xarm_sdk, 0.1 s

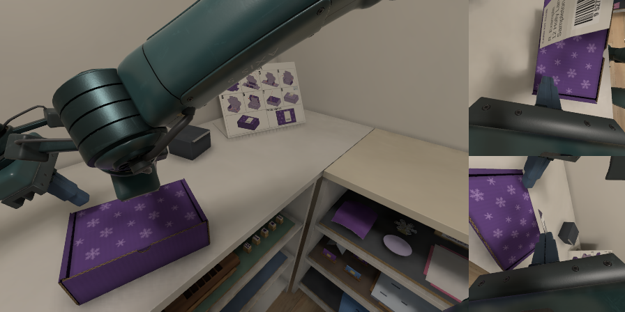R 440 60 197, 74 18 -65, 63 16 76, 0. L 469 173 129, 18 -37 -91, -98 -15 -14, 0. Base. Camera 116 -25 393, 82 -23 -52, -27 -96 0
right.set_servo_cartesian([439.8, 59.7, 197.3, 130.7, 0.1, 103.9])
right.set_gripper_position(1)
left.set_servo_cartesian([469.3, 173.0, 128.6, -171.5, -22.9, -84.6])
left.set_gripper_position(0)
base.move(0.0, 0.0, 0.0)

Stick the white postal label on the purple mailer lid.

right.set_servo_cartesian([440.0, 59.8, 190.9, 130.8, 0.1, 104.0])
right.set_gripper_position(0)
left.set_servo_cartesian([469.5, 173.1, 128.7, -171.5, -22.9, -84.6])
left.set_gripper_position(1)
